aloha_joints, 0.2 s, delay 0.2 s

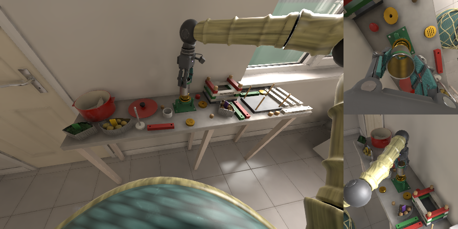R joints 119 20 75 94 -63 -84 -2, 721 68 189, 0 0 -100, -94 33 0, 57. Torso joints 489. Camera 130 17 520, 69 15 -71, 21 -98 0
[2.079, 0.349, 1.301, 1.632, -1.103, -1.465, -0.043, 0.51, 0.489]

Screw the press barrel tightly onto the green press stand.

[2.064, 0.374, 1.296, 1.668, -1.124, -1.448, -0.135, 0.43, 0.490]
